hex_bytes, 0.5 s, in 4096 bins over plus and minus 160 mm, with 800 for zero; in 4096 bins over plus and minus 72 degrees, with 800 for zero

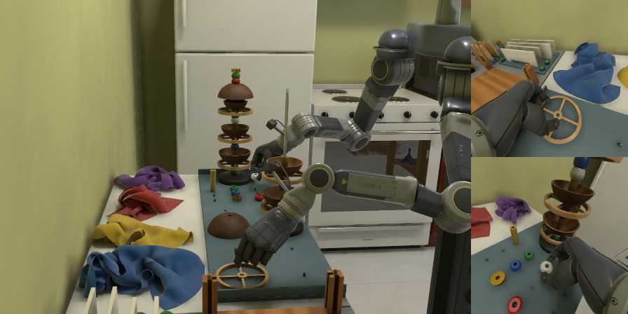R 76 533 1612, -37 91 -21, -51 0 86, 11, tips 15 29 124, 16 65 125, 6 44 64, -10 41 57, -22 41 52. L 32 536 1027, -33 90 27, 63 0 78, 22, tips 15 -21 124, 15 -73 125, 6 -44 74, -10 -40 66, -22 -39 60. Base. Camera 601, 0 28 96, 100 -1 0

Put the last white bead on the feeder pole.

B1553F4888DE7FE643FFF80080080080080080080180D7EC8038177F87FD80C7F8800800800800800800C61800800800800800800800800800800800800800800800800800800
